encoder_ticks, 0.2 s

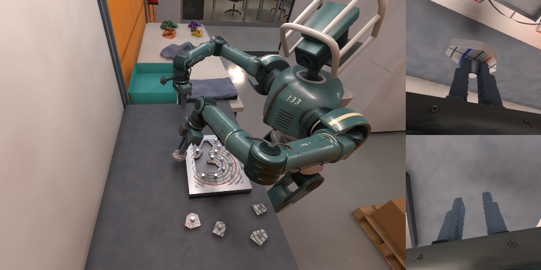R joints 104 61 -100 106 -82 90 -149, 442 -289 125, 1 1 -100, 25 -97 -1, 26. L joints 98 14 -98 97 -108 82 89, 501 -1 110, 42 3 -91, -6 100 0, 13. Torso joints 374. Base. Camera 598 539 693, -23 -70 -68, -96 26 6
3236,2740,910,3259,1109,3069,350,26,3166,2210,938,3155,820,2985,3060,13,374,0,0,2048

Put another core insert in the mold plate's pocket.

3236,2741,910,3261,1109,3069,351,26,3182,2153,939,3232,833,3038,3216,0,374,0,0,2048
